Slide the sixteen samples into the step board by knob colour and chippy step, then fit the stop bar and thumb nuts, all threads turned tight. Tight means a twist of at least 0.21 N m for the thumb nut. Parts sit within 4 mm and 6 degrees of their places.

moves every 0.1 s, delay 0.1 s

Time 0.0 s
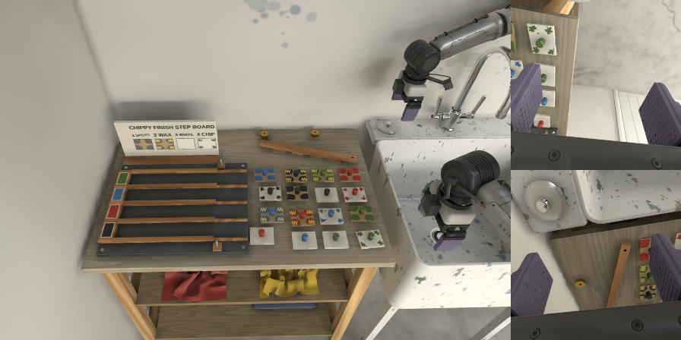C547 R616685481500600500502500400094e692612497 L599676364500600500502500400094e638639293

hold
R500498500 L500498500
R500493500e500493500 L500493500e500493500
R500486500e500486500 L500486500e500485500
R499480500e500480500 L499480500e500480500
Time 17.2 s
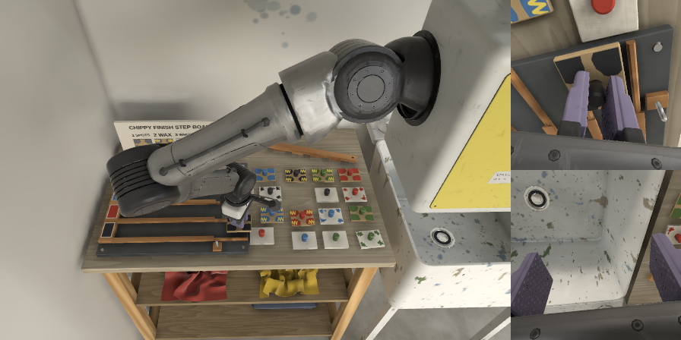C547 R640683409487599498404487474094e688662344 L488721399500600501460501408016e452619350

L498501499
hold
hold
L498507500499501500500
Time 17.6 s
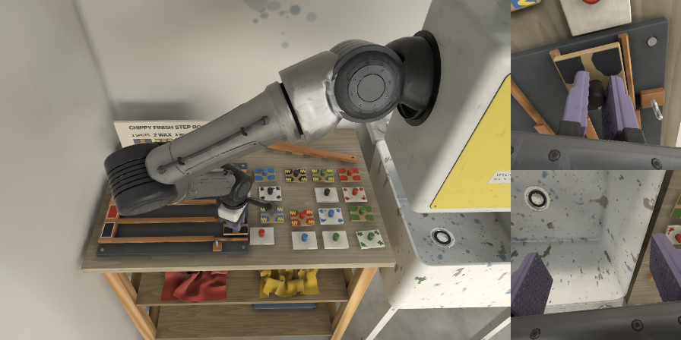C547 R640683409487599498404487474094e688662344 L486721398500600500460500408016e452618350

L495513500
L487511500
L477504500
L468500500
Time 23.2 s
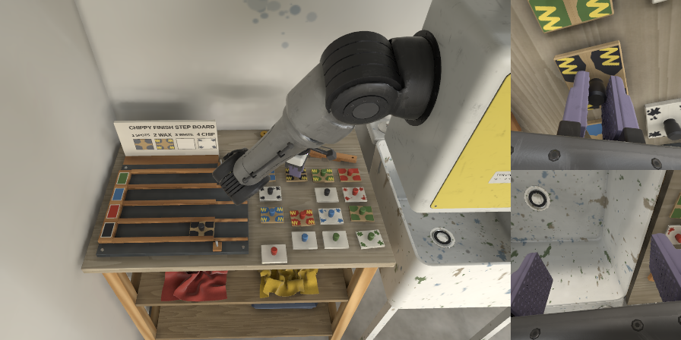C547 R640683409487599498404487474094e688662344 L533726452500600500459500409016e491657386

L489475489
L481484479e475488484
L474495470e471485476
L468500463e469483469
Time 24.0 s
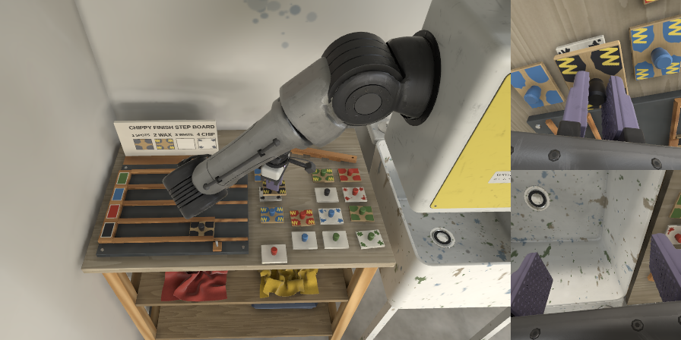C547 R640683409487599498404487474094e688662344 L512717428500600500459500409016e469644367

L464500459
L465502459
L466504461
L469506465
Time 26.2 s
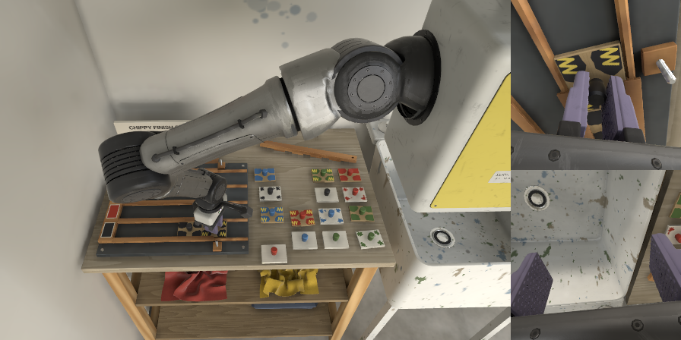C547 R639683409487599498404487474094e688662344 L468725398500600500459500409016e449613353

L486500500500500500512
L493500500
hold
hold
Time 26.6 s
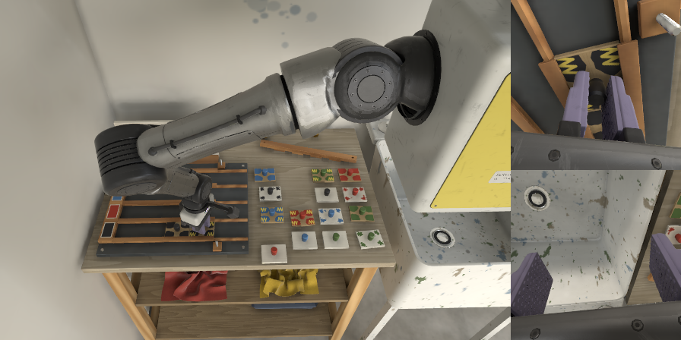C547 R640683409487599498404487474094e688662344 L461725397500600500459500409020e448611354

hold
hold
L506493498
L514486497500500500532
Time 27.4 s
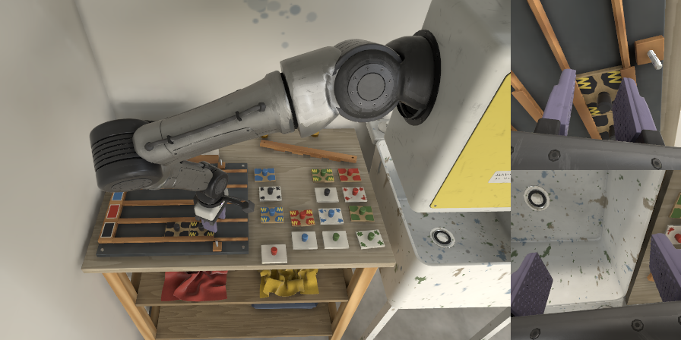C547 R639683409487599498404487474094e688662344 L473719398500600500459500409042e447608354

L550498517
L549500519
L549502520
L549502521
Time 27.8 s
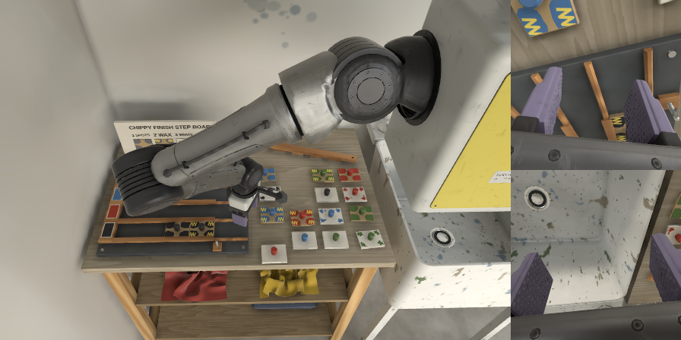C547 R640683409487599498404487474094e688662344 L495718405500600500459500409060e454622352

L549501521
L548502521e528537515
L548502521e530535518
L548501521e533534518
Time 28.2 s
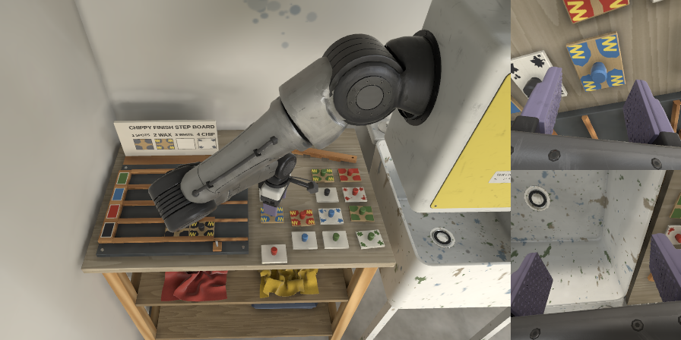C547 R640683409487599498404487474094e688662344 L517719414500600500459500409060e465639357

L548501520e535532519
L548502520e536530521
L548502521e538527522
L548501520e539523522
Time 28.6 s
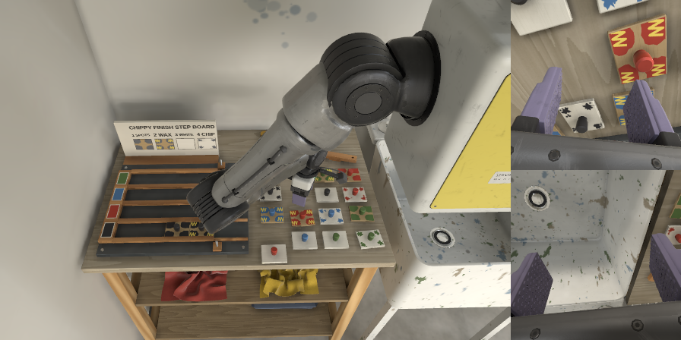C547 R640683409487599498404487474094e688662344 L538720423500600500459500409060e480653365

L542501517e535518520
L534501514e530514517
L523501510e521509512
L514500506e513504508
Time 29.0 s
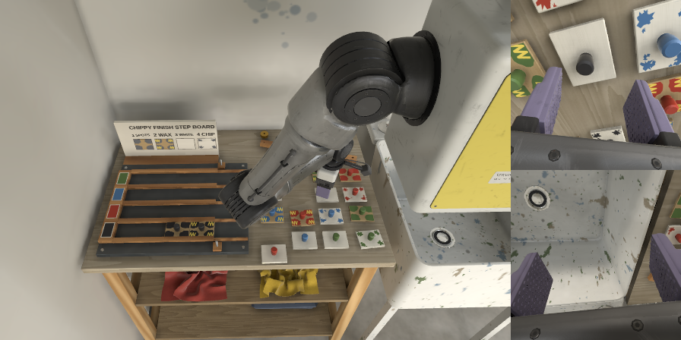C547 R640683409487599498404487474094e688662344 L555720430500600500459500409060e495661374

L506500503
hold
hold
hold
L498510501500499500472
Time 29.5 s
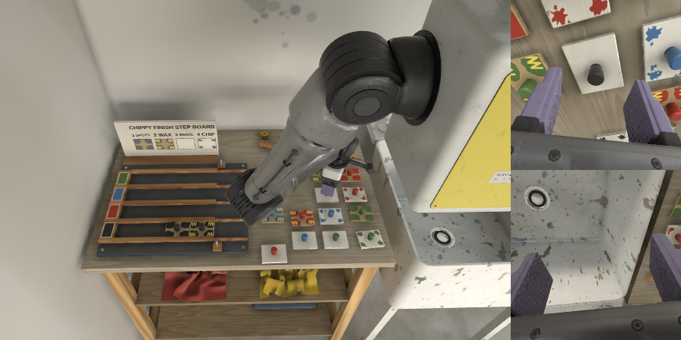C547 R640683409487599498404487474094e688662344 L557720432500600500459500409060e499662376

L496520501
L497521501
L498516500
L499508500
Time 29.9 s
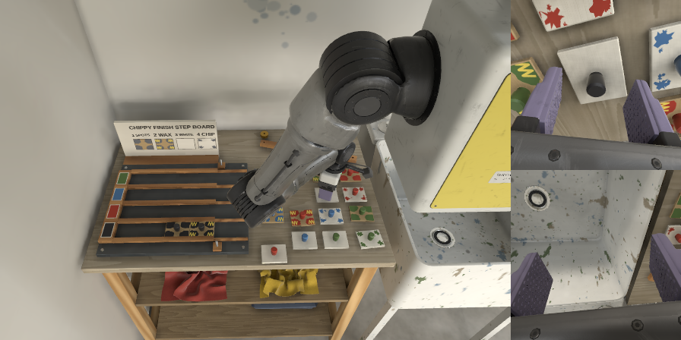C547 R640683409487599498404487474094e688662344 L556727432500600500460500408056e500663375

L500502500
hold
L500500500500500500468
hold
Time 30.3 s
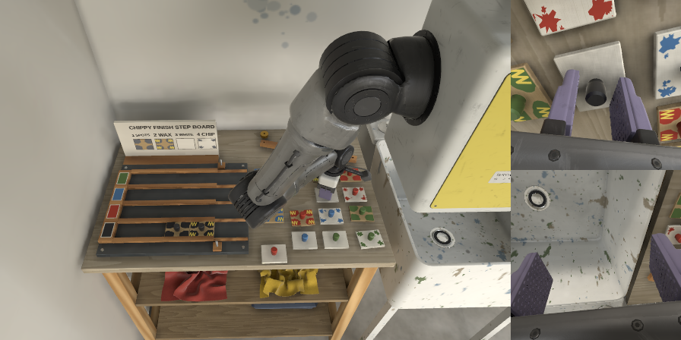C547 R640683409487599498404487474094e688662344 L556729432500600500460500408032e501663375

L500500500
hold
hold
hold
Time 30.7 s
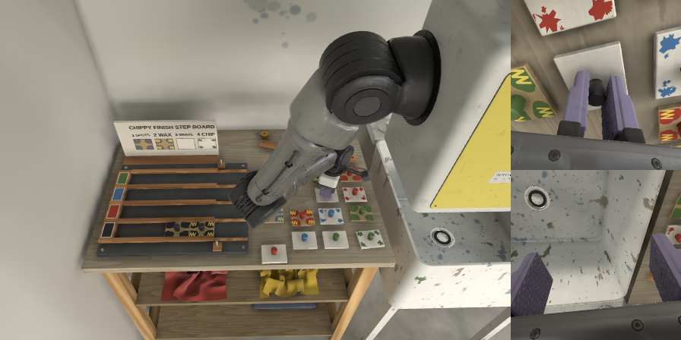C547 R640683409487599498404487474094e688662344 L556729432500600500460500408016e501663375

L500491500
L499481500
L495475498
L489475494
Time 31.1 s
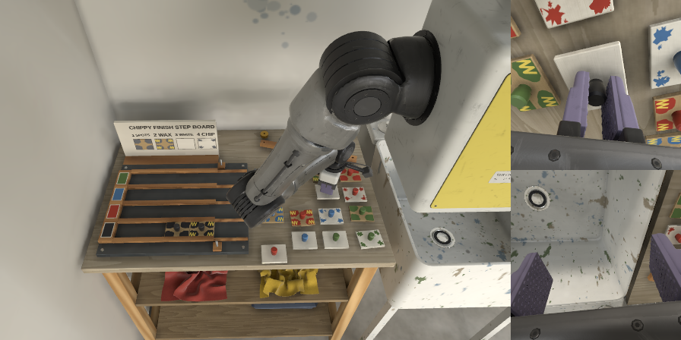C547 R640683409487599498404487474094e688662344 L556723432500600500460500408016e499663375

L478484489e475489492
L467494484
L459499480
L456500478
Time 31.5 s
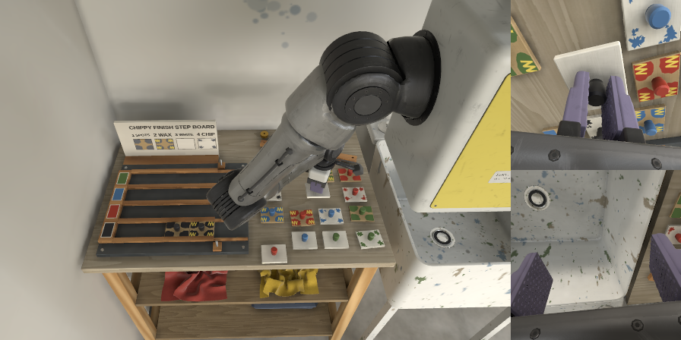C547 R640683409487599498404487474094e688662344 L545717426500600500460500408016e489658371

L454500478
L453500478
L453500477e464468482
L454501477e466465484
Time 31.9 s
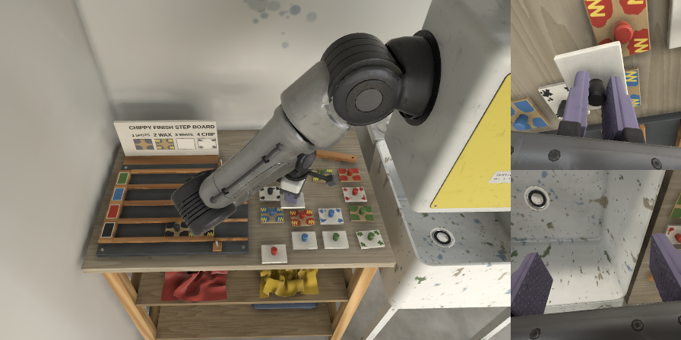C547 R640683409487599498404487474094e688662344 L524717416500600500460500408016e474648360

L454500478
L454500477
L454502477
L455505479
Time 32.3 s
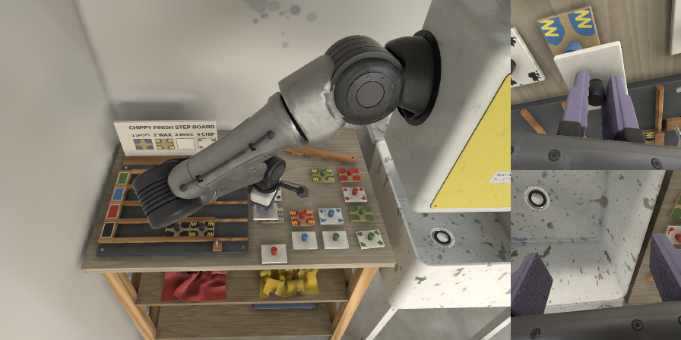C547 R640683409487599498404487474094e688662344 L504717406500600500460500408016e460632353

L461507481
L468507484
L478506489
L487504494
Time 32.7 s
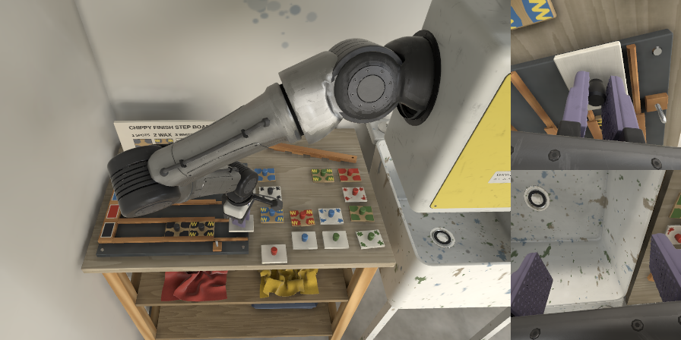C547 R640683409487599498404487474094e688662344 L488720399500600500460500408016e453620350

L494502497
hold
hold
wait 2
L498507500
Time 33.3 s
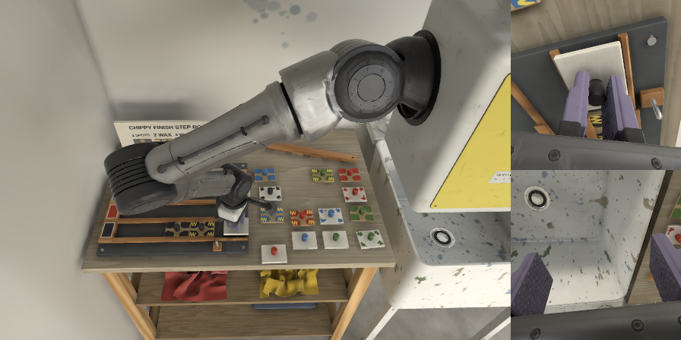C547 R640683409487599498404487474094e688662344 L486721398500600500460500408016e452618350

L494513500
L486511500
L477505500
L468501500
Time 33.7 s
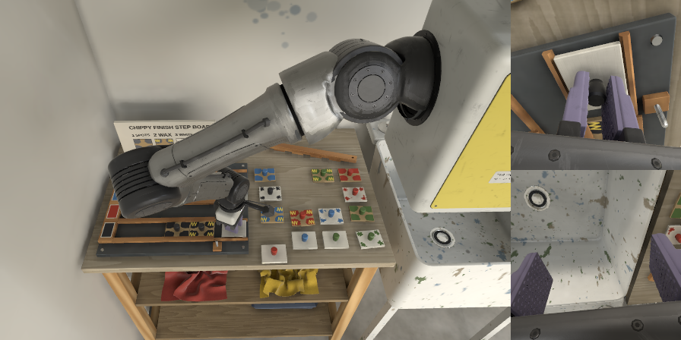C547 R640683409487599498404487474094e688662344 L483725398500600500460500408016e453619350

L464500499
L464500499
L467500499
L476500500
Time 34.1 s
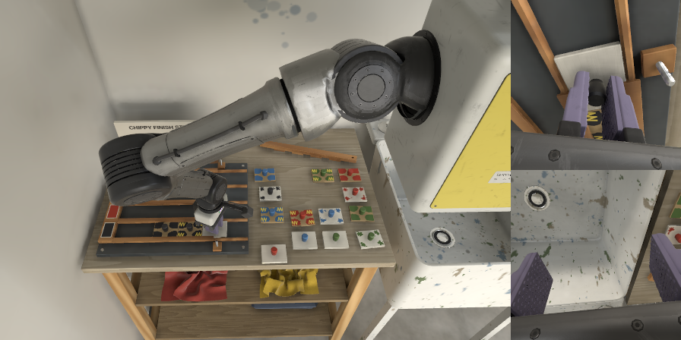C547 R640683409487599498404487474094e688662344 L468725397501600500460500408016e450614352

L486500500500500501512
L494500500
hold
hold
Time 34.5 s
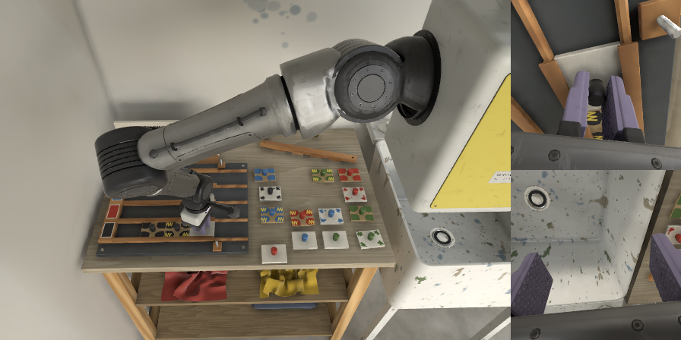C547 R640683409487599498404487474094e688662344 L461725397500600500460500408016e449611353

hold
hold
L500500500
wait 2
L505493499
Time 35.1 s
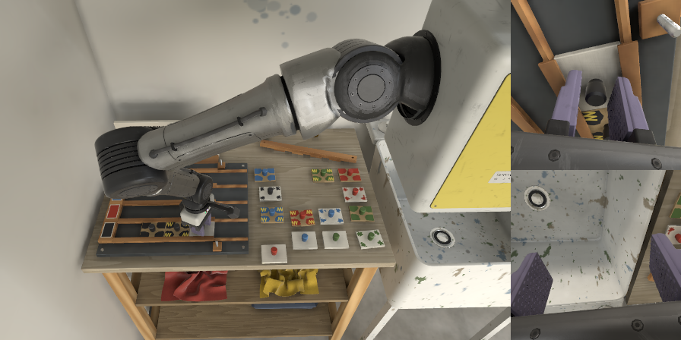C547 R640683409487599498404487474094e688662344 L461725397500600500460500408028e449611353

L512486498500500500532
L523485499
L534488503
L542491511e504512501
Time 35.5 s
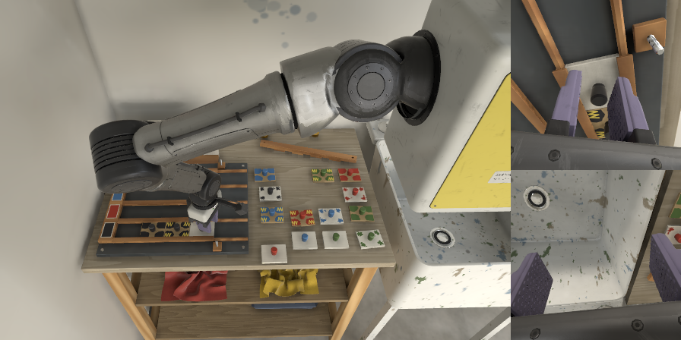C547 R639683409487599498404487474094e688662344 L468720397499600500460500408028e447608353

L544495520
L542499528500499499500
L539501533
L537502536
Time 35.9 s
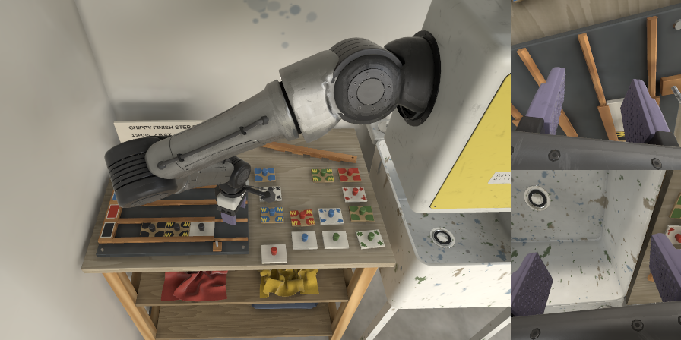C547 R640683409487599498404487474094e688663344 L487718406500600500461500408059e451618354

L536503536
L536503536
L535503535
L530502531
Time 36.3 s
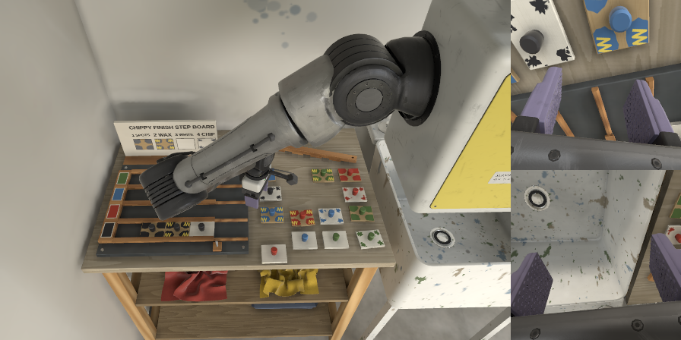C547 R640683409487599498404487474094e688663344 L503719422500600500461500408060e461635360

L525501525
L517501517
L510501510
L504500504
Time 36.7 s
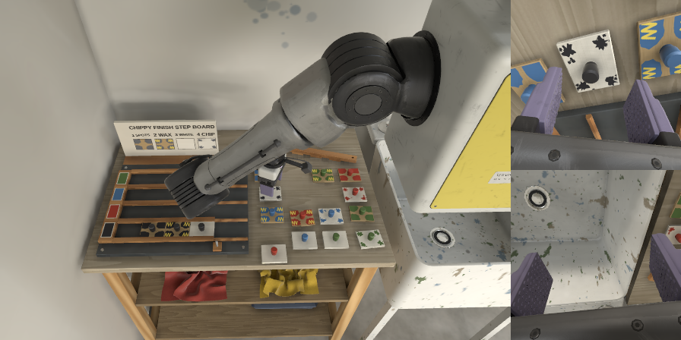C547 R640683409487599498404487474094e688662344 L512720432500600500461500408060e470644368

hold
hold
L498511501500500500472
L496521502
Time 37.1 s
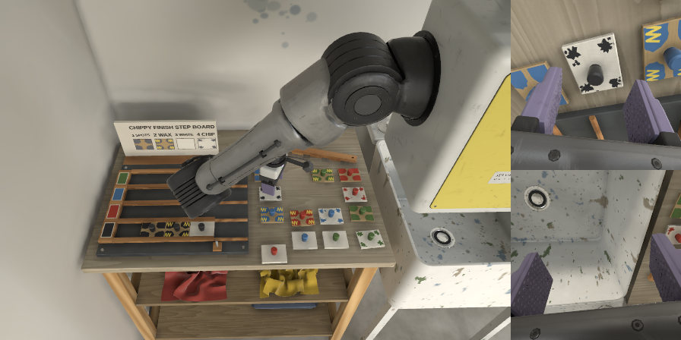C547 R640683409487599498404487474094e688662344 L513720433500600500461500408060e471645369

L497521501e506505504
L498516501
L499508500
L500503499
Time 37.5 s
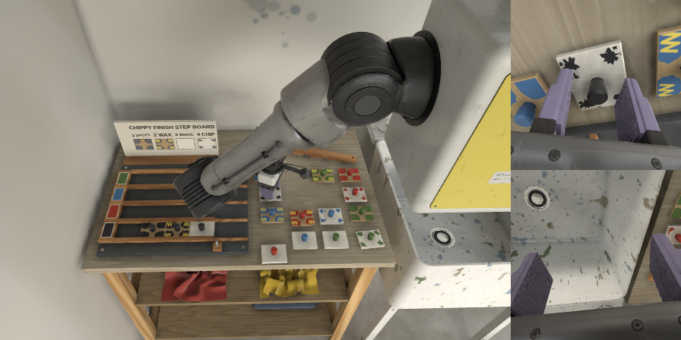C547 R640683409487599498404487474094e688662344 L512729433500600500461500408038e474647370

hold
L500500500500500500468
hold
hold
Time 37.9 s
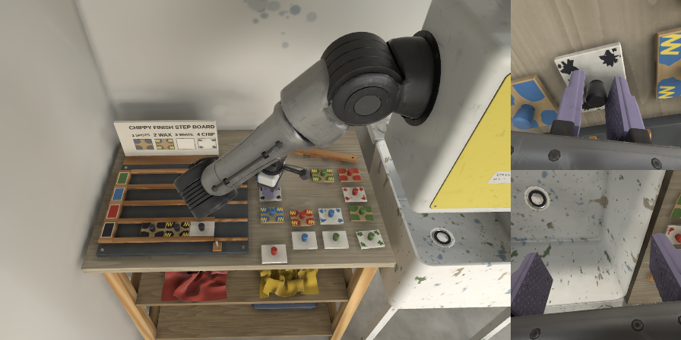C547 R640683409487599498404487474094e688662344 L512729433500600500461500408019e474648370

hold
hold
hold
L499490500
L499480499
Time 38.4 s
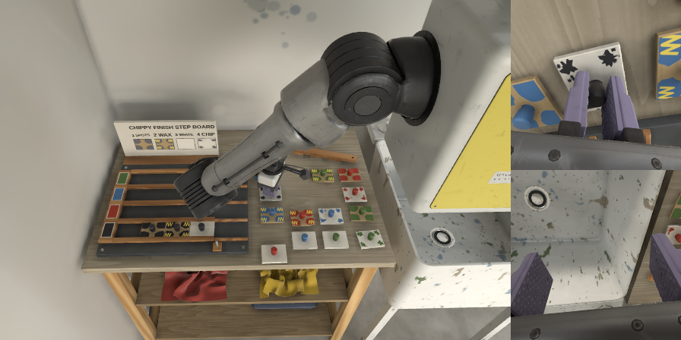C547 R640683409487599498404487474094e688662344 L512728433500600500461500408016e474648370

L496475496
L493475491
L486484481
L479494471
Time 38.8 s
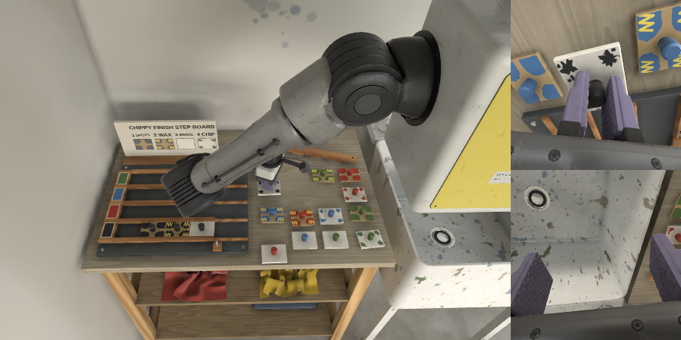C547 R640683409487599498404487474094e688662344 L510718430500600500461500408016e469643368

L474499463
L471501460500501500500
L469503459
L470504460e480466485
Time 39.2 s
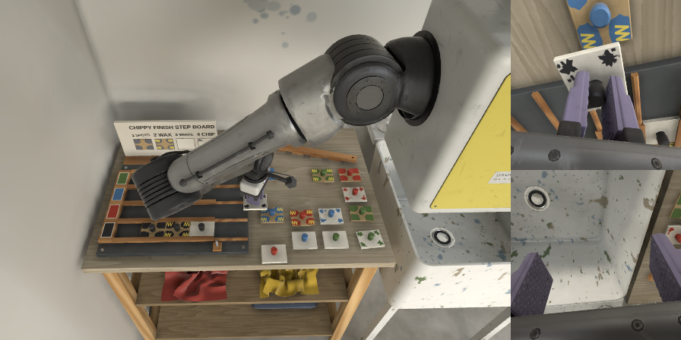C547 R640683409487599498404487474094e688662344 L498718414500600500460500408016e459631358

L475506465
L480507472
L486506480
L491504488
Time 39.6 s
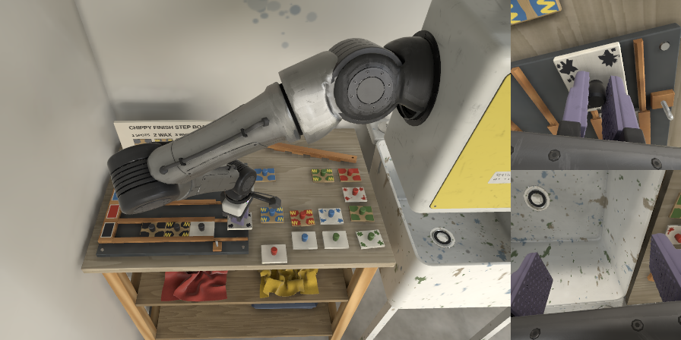C547 R640683409487599498404487474094e688662344 L488720400500600500460500408016e452619352

L496502495
L499501499
hold
hold
L498507500
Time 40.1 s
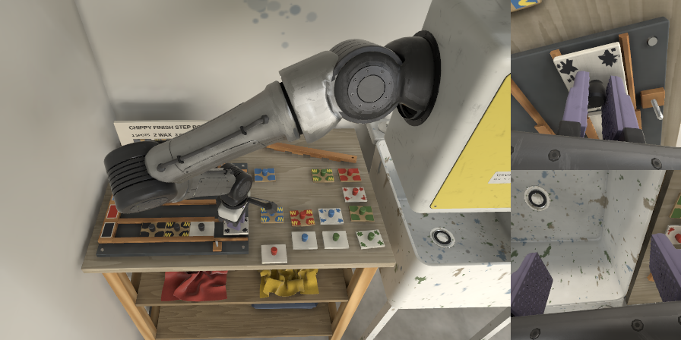C547 R640683409487599498404487474094e688662344 L486721398500600500460500408016e452617351

L495514499500501500500
L487511499
L478505500
L468501500
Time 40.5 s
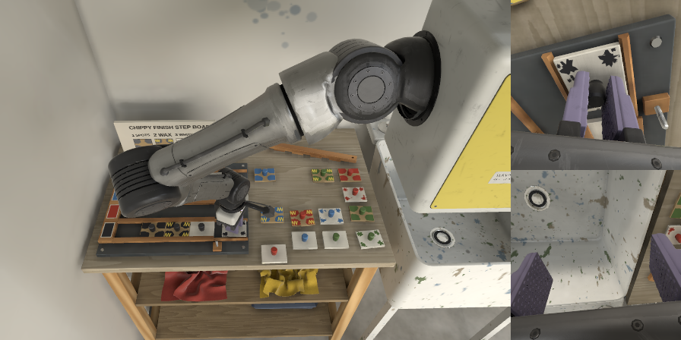C547 R640683409487599498404487474094e688662344 L483725398500600500459500409016e452619351

L463501499
L463501499
L467501499
L476500499
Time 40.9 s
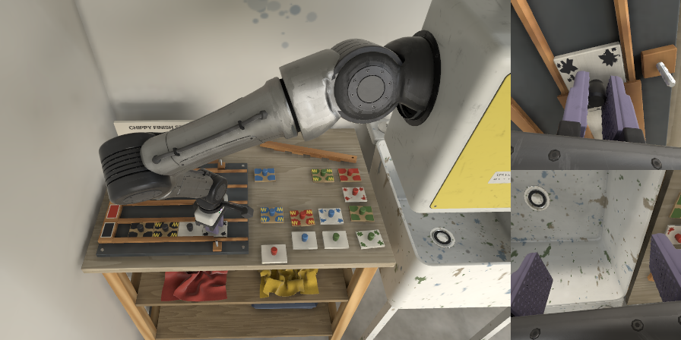C547 R639683409487599498404487474094e688662344 L469725398501600500459500409016e450613353

L485500499
L492500500
L495501500500500501512
L497501500
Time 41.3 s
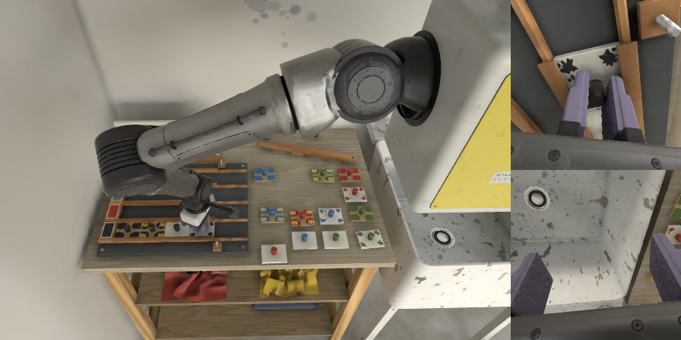C547 R640683409487599498404487474094e688662344 L461725397500600500459500409016e448611354

hold
hold
L501500500
hold
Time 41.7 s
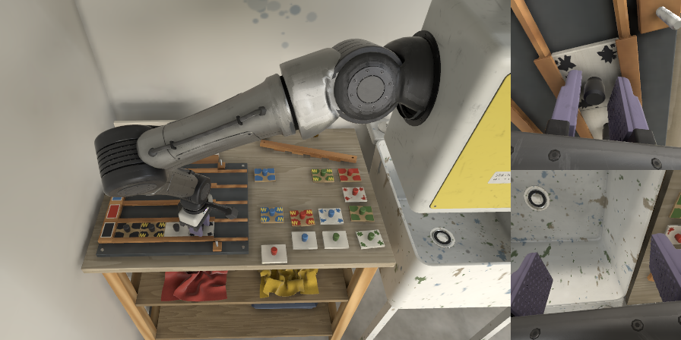C547 R639683409487599498404487474094e688662344 L460726397500600500459500409028e448611354

hold
hold
L506492499
L514484498500500500532
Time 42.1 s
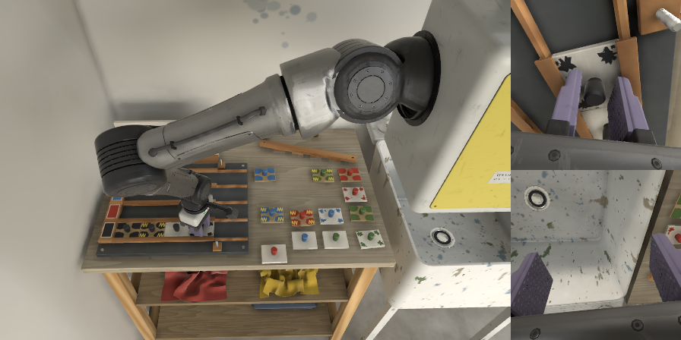C547 R640683409487599498404487474094e688662344 L461725397500600500459500409028e448611354

L527484499
L539487502
L548492509
L550495516
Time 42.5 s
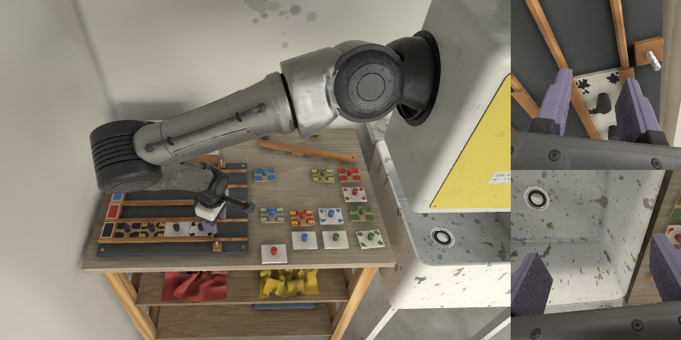C547 R640683409487599498404487474094e688662344 L474719398499600500459500409048e447608353

L550498522
L549500524e519539506
L549501526
L548501527
